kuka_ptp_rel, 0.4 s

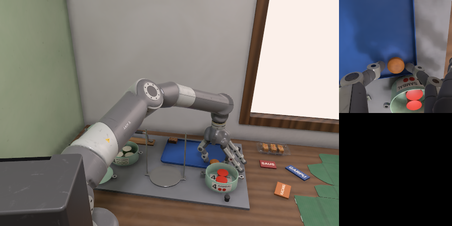R joints 23 74 -45 53 25 80 36, 620 -483 39, 0 0 -100, -48 -88 0, 50, tips 0 -38 176, 30 124 157, 0 35 178, -30 122 159. Torso joints 736. Base. Camera -344 -183 777, 89 -9 -45, -9 -100 1

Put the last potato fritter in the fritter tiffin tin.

GRIP(40.8)
SET_thumb({thumb_x 0.0, thumb_y 3.6, thumb_z 0.1})
SET_index({index_x 0.0, index_y -2.4, index_z 2.4})
SET_middle({middle_x 0.0, middle_y -3.8, middle_z 0.1})
SET_ring({ring_x 0.0, ring_y -1.3, ring_z 1.1})
